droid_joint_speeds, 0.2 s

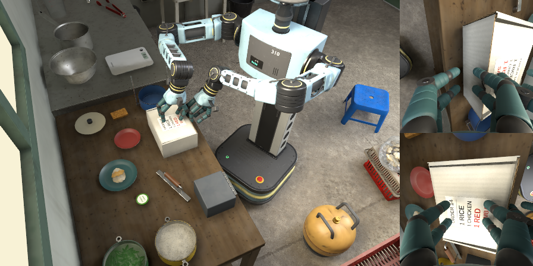R joints 86 40 -79 102 -106 98 83, 520 -167 110, 24 -11 -96, -88 39 -26, 58, tips 19 -36 131, 19 38 132, -19 38 132, -19 -36 131. L joints 103 3 -104 103 69 -68 -96, 436 -117 69, 46 -20 -86, 79 -35 50, 22, tips 19 19 131, 19 -19 131, -19 -19 131, -19 19 131. Torso joints 575. Base. Camera 1075 488 1012, -48 -43 -77, -67 74 0

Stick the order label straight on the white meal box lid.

[0.11, -0.11, 0.05, -0.28, 0.05, 0.06, -0.18, 0.45, 0.000, 0.000, 0.000, 0.000, -0.006, -0.002, 0.000, -0.007, -0.008, 0.000, 0.000, 0.000, 0.00, 0.00, 0.00, 0.00, 0.00, 0.00, 0.00, 0.80, 0.000, 0.000, 0.000, 0.000, 0.000, 0.000, 0.000, 0.000, 0.000, 0.000, 0.000, 0.000, 0.000, 0.000, 0.000, 0.00]
